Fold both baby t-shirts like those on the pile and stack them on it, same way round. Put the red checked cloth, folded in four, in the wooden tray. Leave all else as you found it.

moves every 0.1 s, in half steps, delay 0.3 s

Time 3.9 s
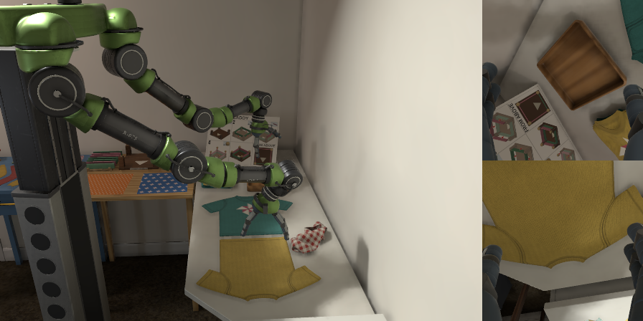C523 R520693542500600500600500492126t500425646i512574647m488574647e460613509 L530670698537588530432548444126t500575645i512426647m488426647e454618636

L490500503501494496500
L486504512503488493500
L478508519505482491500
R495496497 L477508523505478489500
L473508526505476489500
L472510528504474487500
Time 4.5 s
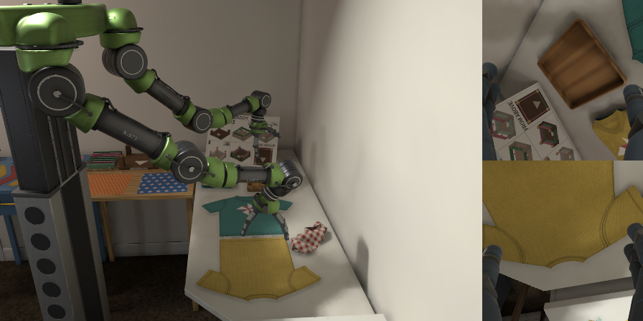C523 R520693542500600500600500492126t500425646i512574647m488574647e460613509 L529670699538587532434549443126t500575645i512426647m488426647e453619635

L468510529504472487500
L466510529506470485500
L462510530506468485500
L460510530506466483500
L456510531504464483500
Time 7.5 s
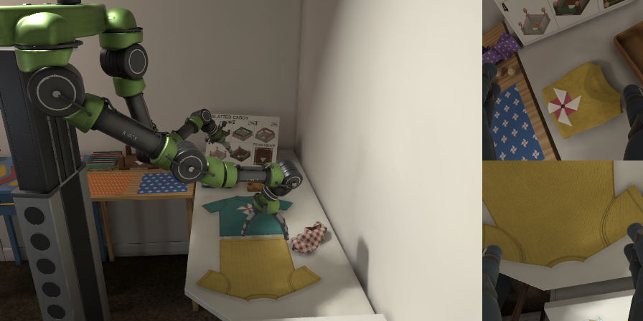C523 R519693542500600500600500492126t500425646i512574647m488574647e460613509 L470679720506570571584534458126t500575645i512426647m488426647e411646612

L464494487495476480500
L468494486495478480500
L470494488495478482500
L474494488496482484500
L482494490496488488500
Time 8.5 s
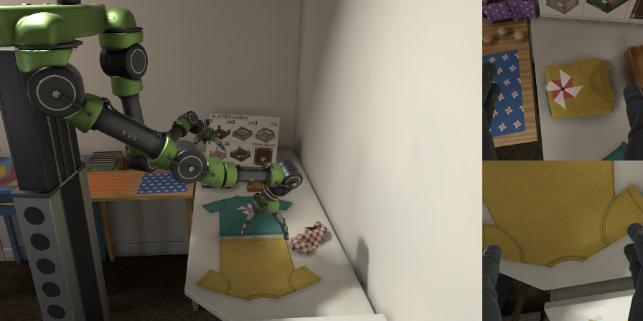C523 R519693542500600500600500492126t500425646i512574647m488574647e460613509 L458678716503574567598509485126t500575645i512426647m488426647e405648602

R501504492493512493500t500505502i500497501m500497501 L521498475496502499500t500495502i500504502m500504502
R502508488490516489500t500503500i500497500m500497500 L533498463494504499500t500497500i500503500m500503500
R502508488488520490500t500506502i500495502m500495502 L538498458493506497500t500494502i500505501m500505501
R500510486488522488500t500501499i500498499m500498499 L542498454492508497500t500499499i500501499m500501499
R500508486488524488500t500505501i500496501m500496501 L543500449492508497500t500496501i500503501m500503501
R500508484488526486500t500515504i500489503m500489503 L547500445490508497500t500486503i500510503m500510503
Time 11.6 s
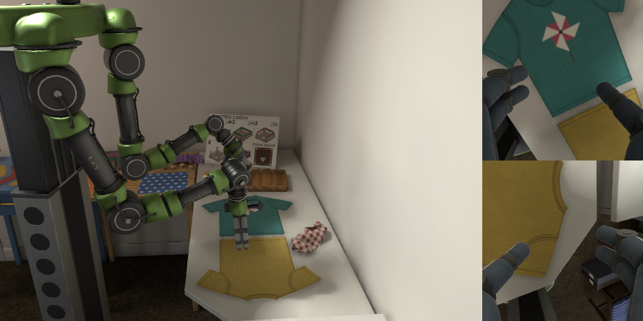C523 R499690525509592462500462407068t500457646i512542646m488542646e416645493 L495677631515597521588497453070t500544646i512457647m488457647e398649590

R450472501517540494500t500505500i500495500m500495500 L484490417489508508500t500495500i500505500m500505500
R452470503518538495500t500505500i500495500m500495500 L481492422489508508500t500495500i500505500m500505500
R452470503520538495500t500505500i500495500m500495500 L479492426489508508500t500495500i500505500m500505500
R454470504520536495500t500505500i500495500m500495500 L478492430489506508500t500495500i500505500m500505500
R456470504520534495500t500505500i500495500m500495500 L479490434491506507500t500495500i500505500m500505500
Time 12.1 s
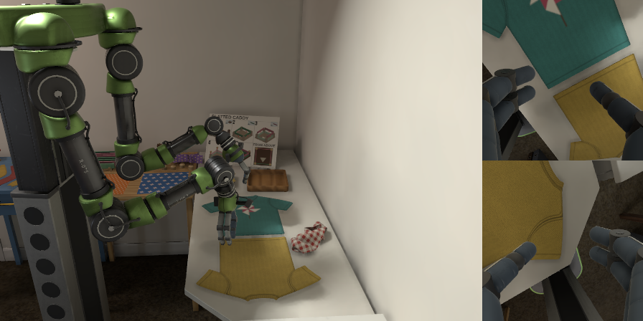C523 R489685525503595470471473408054t500464646i512535646m488535646e406647489 L493675613511599513586498448056t500537646i512464647m488464647e395649590

R458470506520530497500t500505500i500495500m500495500 L477490437491506507500t500495500i500505500m500505500
R460470506518528497500t500505500i500495500m500495500 L475492441493506507500t500495500i500505500m500505500
R462470505518526497500t500506498i500496499m500496499 L476492445493506507500t500492498i500505499m500505499
R464470505518526497500t500503500i500497500m500497500 L477492451493506507500t500484495i500512497m500512497
R466470505518524499500t500505499i500497500m500497500 L477492455t500498500i500502500m500502500
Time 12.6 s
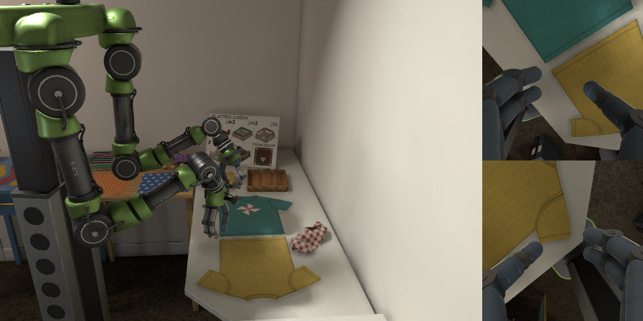C523 R480679526501599483448486416040t500471646i512528646m488528646e397649484 L490674599506600506583498444042t500530646i512471647m488471647e392648590

R468472505516522500500t500511497i500491498m500491498 L478494459495504505500t500495499i500505499m500505499
R473474506514518500500t500502500i500499500m500499500 L479494463497504505500t500505503i500498502m500498502
R480482503510512499500t500508497i500493498m500493498 L484494476497502505500t500497500i500502500m500502500
Rt500495502i500502501m500502501 Lt500503501i500499501m500499501
R496496501
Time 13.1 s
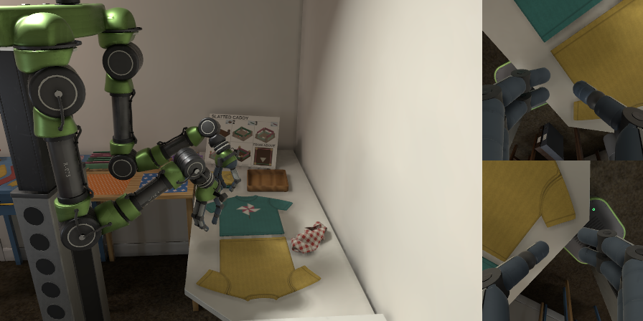C523 R473674528500600496434497425027t500479644i512523646m488523646e390649481 L485672589502600502581500442025t500521644i512479646m488479646e390648590

L498500498t500503501
hold
hold
hold
hold
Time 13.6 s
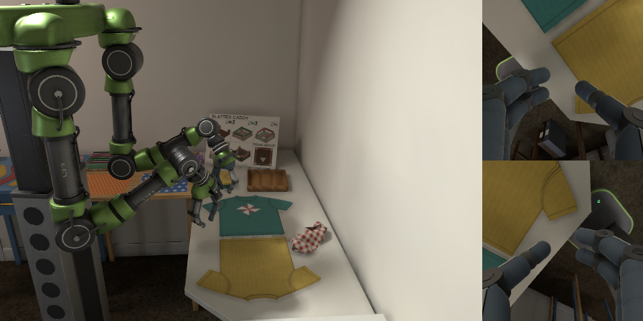C523 R471671528500600500430500429026t500478645i512521646m488521646e387649479 L483672586500600501581501441027t500522645i512479646m488479646e389648591

R494498499 L498500500
hold
hold
hold
hold
R498502498 L498502500
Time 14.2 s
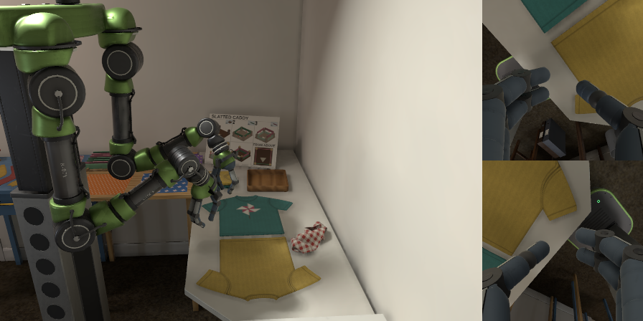C523 R471671528500600500430500429027t500477645i512522646m488522646e387649479 L483672586500600500581501441028t500523646i512479647m488479647e389648591

R498510498e500512500 L498510500e500512500
R498524498e500524500 L496522501e500524500
R498538500e500540500 L496538499e500540500
R498552500e500550500 L498550498e498548500
R498564500e496554499 L498564498e496554501
R498564500e498556498 L498564500e496556501
R498562498e498556498 L498562500e496556501
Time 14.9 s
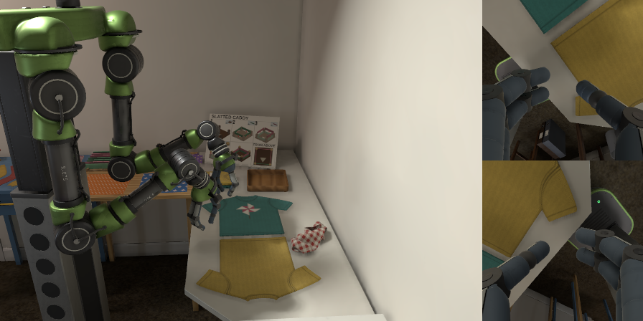C523 R470675528500600500430500429027t500477645i512522646m488522646e387652479 L483675586500600500581501441028t500523646i512479647m488479647e389651591

R498554500e500556500 L498554500e500556500
R496554499e500556500 L498554500e500556500
R498554500e500556500 L498554500e500556500
R498556500e500556500 L498554500e500556500
R498556500e500556500 L498554498e500556500
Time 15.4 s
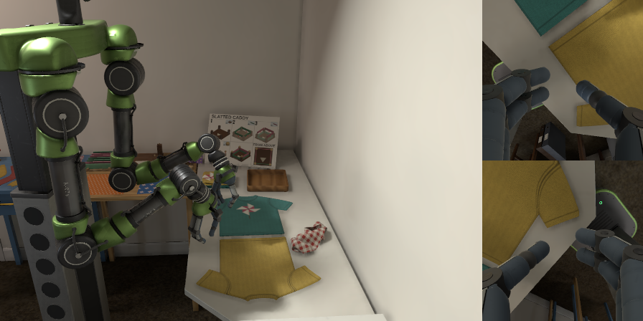C523 R471687528500600500430500429027t500477645i512522646m488522646e387663479 L483688586500600500581501441028t500523646i512479647m488479647e389662591

R498554500e500556500 L498554498e500556500
R498552498e500556500 L498554498e500556500
R498554498e500556500 L498554500e500556500
R498554498e500556500 L498554500e500556500
R498556500e500556500 L498554500e500556500
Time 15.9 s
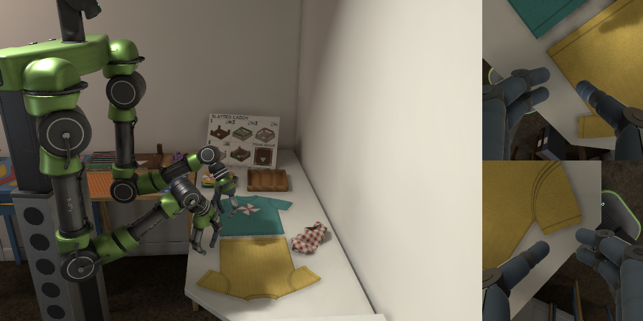C523 R471699528500600500430500429027t500477645i512522646m488522646e386674479 L483699586500600500581501441028t500523646i512479647m488479647e389673591

R498554500e500556500 L498554500e500556500
R498548500e502556502 L498548500e502556500
R498538500e505554503 L498538500e504554499
Re505536503 Le504538499
hold
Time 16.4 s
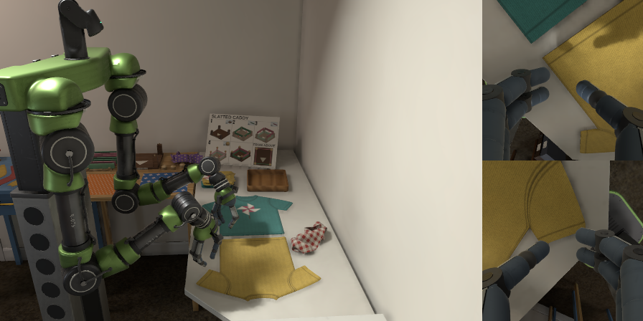C523 R471710528500600500430500429027t500477645i512522646m488522646e386685479 L483711586500600500581501441028t500523646i512479647m488479647e389685591

L498502498
hold
hold
hold
R498512500 L498510500
R498522500 L496518503
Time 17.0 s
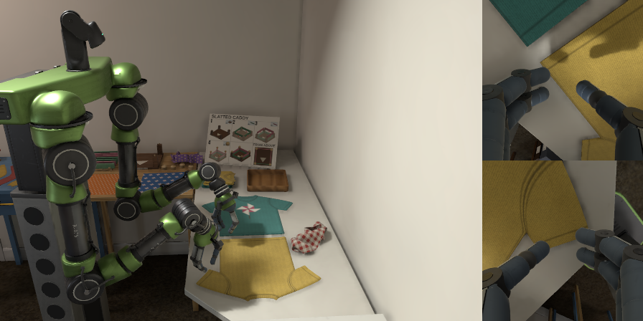C523 R470715528500600500430500429027t500477645i512522646m488522646e387692479 L483716586500600500581501441028t500523646i512479647m488479647e389692591

R498534500 L496530503
R498540500 L495536505500502498500
R498544502 L497542505
R500546502 L497542505
R500542502 L496538503
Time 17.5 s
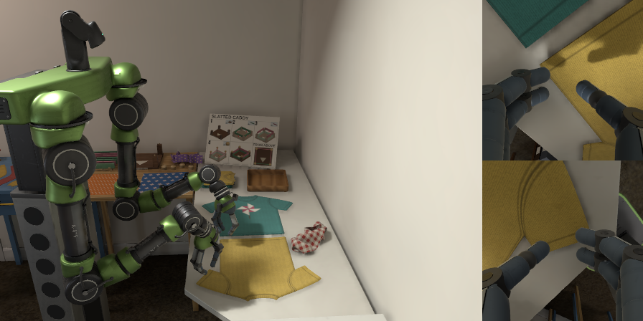C523 R471718529500600500430500429027t500477645i512522646m488522646e386692479 L483719586500600500581501441028t500523646i512479647m488479647e388691591

R498536502500500502500 L496534503
R498522500
R498512500
L498502500
hold
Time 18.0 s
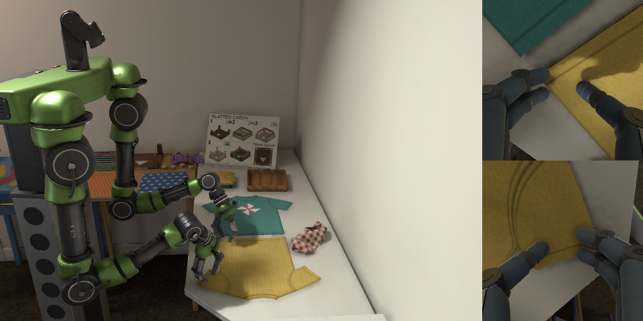C523 R471727529500600500430500429027t500477645i512522646m488522646e384692478 L483727587500600500580500440028t500523646i512479647m488479647e385691590

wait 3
R498500500 L498500500
R498502500 L498502500
R498504500 L498506500
R498506498 L498506498
R498508498 L498508498
R498508498 L498508498
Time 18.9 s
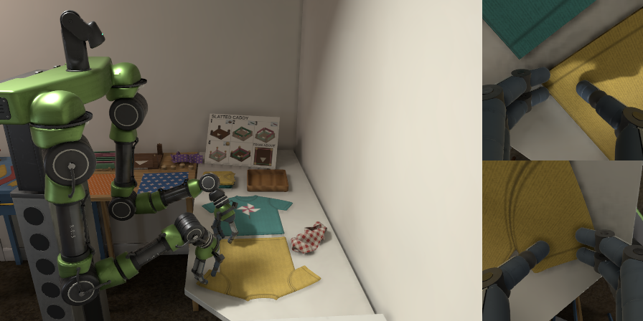C523 R471728529499600500430500429027t500477645i512522646m488522646e384692478 L483728587500600500580500440028t500523646i512479647m488479647e385691590

R498508500 L498508500
R498508500 L498506500
R498508500 L498508500
hold
R498506498t500499501i500500501m500500501 L498506500
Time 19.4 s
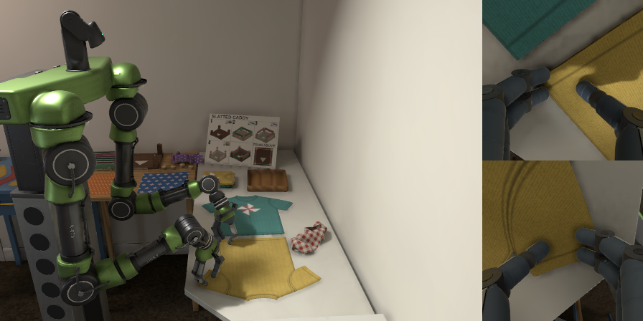C523 R471729529499600500430500429027t500477645i512522646m488522646e384692478 L483729587500600500580500440027t500523646i512479647m488479647e384691590

Lt500501500
R498504500 Lm500499500
hold
R498506500t500499500i500501500
Rm500501500
Rt500498500 Lt500501501i500499500
Lm500499501
hold
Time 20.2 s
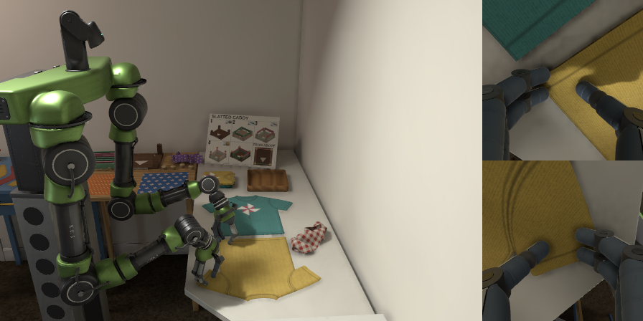C523 R471729529500600500430500429027t500477645i512522646m488522646e384692478 L483729587501600500580499440027t500523645i512478647m488478646e384691590

Ri500501501
hold
Rt500505499i500496499m500496499 Lt500495499i500504499m500504499
Rt500511497i500491498m500491498 Lt500490497i500508498m500508498
R498504500t500515494i500488496m500488496 Lt500487495i500511497m500510497
Rt500515494i500488496m500488496 Lt500487495i500511497m500510497
R498502500t500511496i500491497m500491497 Lt500490497i500509498m500509498
R498502500t500504500i500496500m500496500 L498502500t500495499i500504499m500505499
R498504498t500498503i500501502m500500502 L498502500t500501502i500500501m500501501
R498506498t500496503i500503502m500502502 L498504500t500503503m500498502
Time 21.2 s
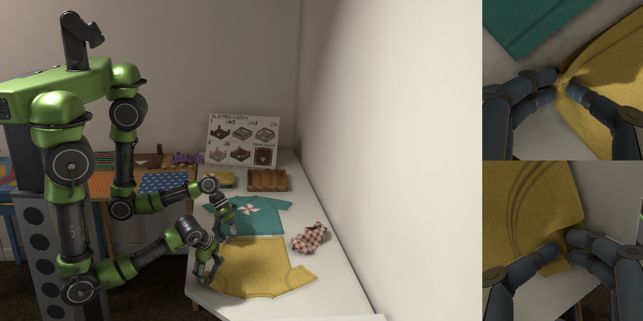C523 R471730529499600500430499429004t500490640i512511643m488511643e384692477 L483730587500600500580500440007t500511641i512487644m488487644e384691590

Rt500495503i500503502m500502502 L498506500t500505503i500497502m500497502
R498508500i500503502m500503502
Rt500495503i500504502m500504502 Lm500496502
R500506500t500495503i500504502m500504502 Lt500505502i500498501
Rt500494503m500505502 L498506500t500506503i500497501m500495502
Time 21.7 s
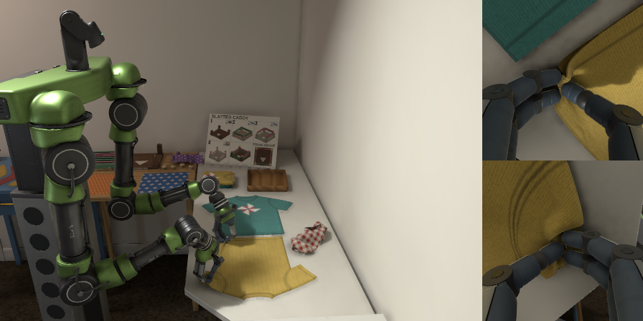C523 R471730529500600500430500429000t500492641i512508643m488508644e384692477 L483730587501600500580500440000t500508642i512490644m488492644e384691590

R498506498i500504502 Lt500507504i500496502m500495503
R498506498t500494503i500504502m500505502 Lt500507504m500494503
Ri500504502 L498506500t500505504i500499502m500497503
Rt500500501i500500501m500500501 Lt500499500i500503499m500501500
Rt500505498i500496499m500495499 L500506500t500492497i500509497m500507498
R500506500t500509496i500493497m500492497 Lt500490496i500510496m500509497
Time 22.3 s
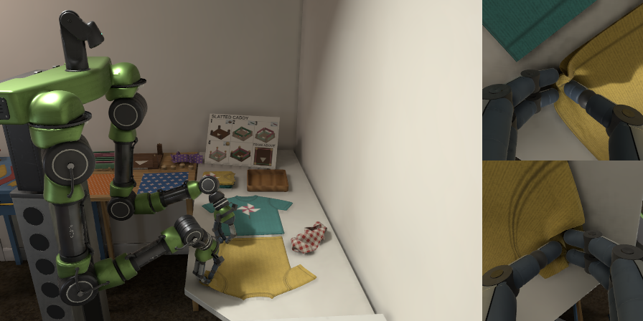C523 R471730529500600500430500429003t500490643i512510645m488511645e384692477 L483730587501600500580499440005t500510644i512487646m488489645e384691590

Rt500510496i500491497m500491497 Lt500491496i500508497
Rt500511495i500491497m500491497 Lt500491496i500508497m500507497
Rt500513494i500490496m500489496 L498504500t500489494i500510496m500509496
R498504498t500518489i500485493m500484493 Lt500481489i500516492m500516492
Rt500519488i500485492m500484492 Lt500480488i500517492
Rm500484492 L498504500m500517492
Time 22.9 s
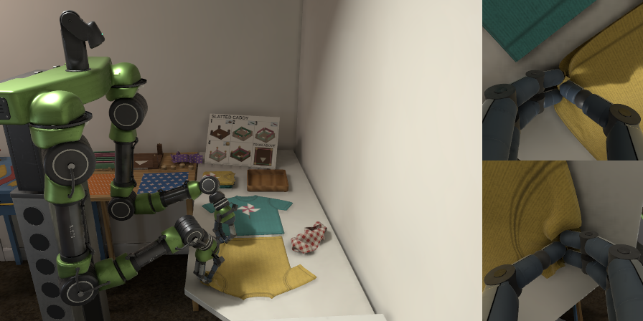C523 R471730529499600500430500429000t500495642i512505644m488506644e384692478 L483730587501600500580500440000t500505642i512493644m488494644e384691590

R498506500t500519489m500484492 L498506500
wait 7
R502496500500502500500 L500502500500500502500
R506488499 L500498500498498502500
R510476501500502498500 L502494500
R514468500 L504488501
R516462500 L506484501500496500500
R520460499500502500500 L506482501
R524458501501502504500 L506482499501496504500
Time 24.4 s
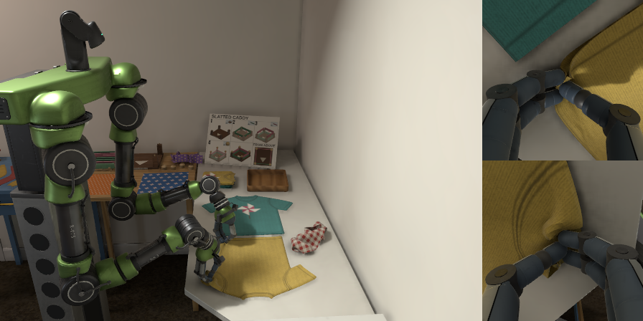C523 R472729529500600500429500429000t500496641i512504643m488506644e385692478 L483730587500600500580500441000t500505642i512494644m488494644e385691590

R529458502499502506500 L508482499501496506500t500480488
R533458501499502508500 L510482501499496510500
R535460501499502510500 L514482500500496512500
R539462503500502512500 L514484500500496514500
R543464502498502514500 L514484500500496514500
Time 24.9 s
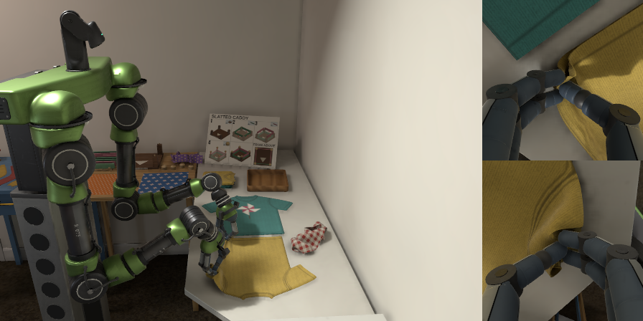C523 R476721529499600500429499430000t500496641i512504643m488506644e391692481 L484727587498600500582501442000t500505642i512494644m488495644e388691590

R545468502498502514500 L514486500500496516500i500517492
R549472501498502514500 L516488502500496516500
R551478501500502514500 L518490501500494516500
R553482503500502512500 L518492501500494516500i500518491
R553490503500502512500 L518494499500494516500
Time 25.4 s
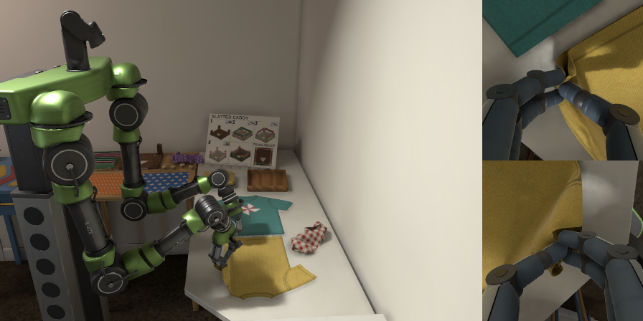C523 R484714530490600499428492431000t500496641i512504643m488506644e404691487 L487724587489599499583509445000t500505642i512494644m488495644e397692591

R553496503500502512500 L518496499500496514500
R553502501498502514500 L518498499500496514500
R551508501498502514500i500485493 L518500501500496516500
R549514501498502512500 L518502501500496516500
R547520501500502512500 L516504500500496516500
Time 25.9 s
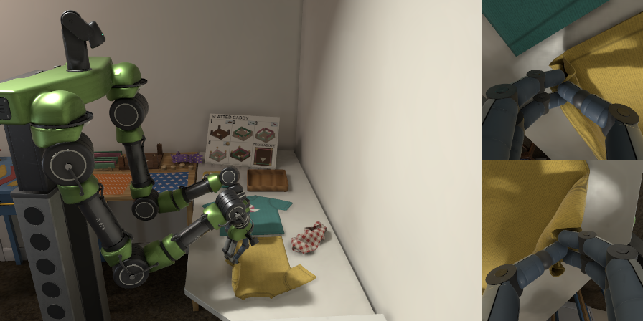C523 R495711530481598499428485432000t500496641i512504643m488506644e418688491 L491722588478597499583518448000t500504641i512493644m488499643e407692592

R545524502500502512500 L514506500500496514500
R541528502500502512500m500483492 L512506500502496514500
R536530501499502510500 L512508500502496512500
R533530501499502510500 L512510500502496512500
R528532500499500510500 L510512499500496512500
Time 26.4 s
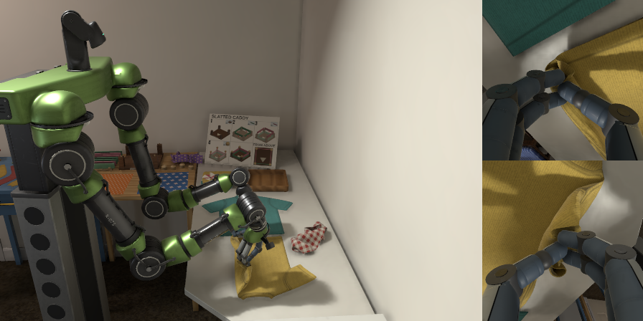C523 R505714531471596498429477433000t500496641i512504644m488506644e430683494 L495723588467594498582528450000t500504641i512493644m488499643e416691592

R524532501499500510500i500485492 L508510499500496512500
R522530501499502508500 L506510499501496510500
R518530499499502508500 L504508499501498510500
R514526500499502506500 L504508499501498508500
R510524499499500506500 L504506499501498508500
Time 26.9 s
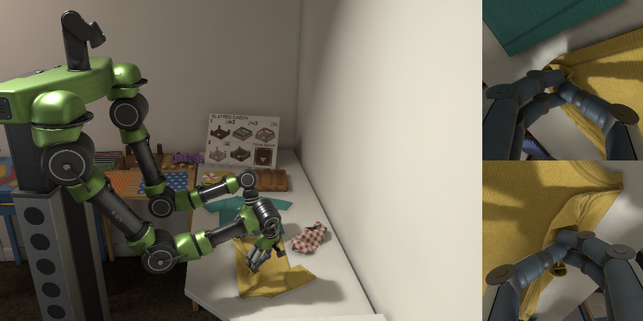C523 R512720531463593498431471434000t500496641i512504644m488506644e438678496 L497725588458591497581535453000t500504641i512493644m488499643e422690593

R506514499
R502508498500500502500
hold
hold
hold
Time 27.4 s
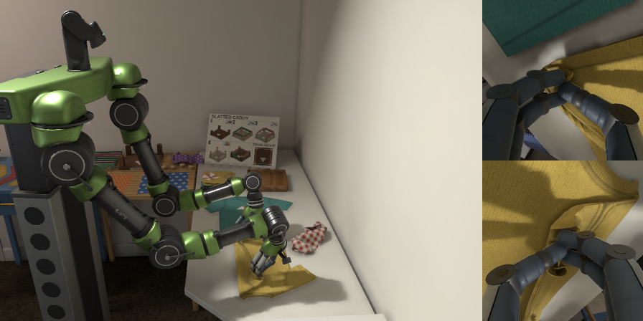C523 R515726531458591497432467435000t500496641i512504644m488506644e443675497 L498727588453588497579541454000t500504641i512493644m488499643e426689593

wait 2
R500498500t500517490i500487493m500485493 Lt500483491i500516493m500510495
Rt500506497i500496498m500494498 L500498500t500494497i500507497m500501499
R502496500t500494503i500506502m500504502 Lt500507503i500497501m500491503
Rt500488504i500511502m500509502 L502496500t500512504i500493502m500487504
R502496500t500484504i500515502m500512502 Lt500516504i500489502m500486503
R502496500t500490503i500509502m500508502 L502496500t500510503i500492502m500492502
Rt500492501i500508501m500508501 L502496500t500508501i500492501m500492501
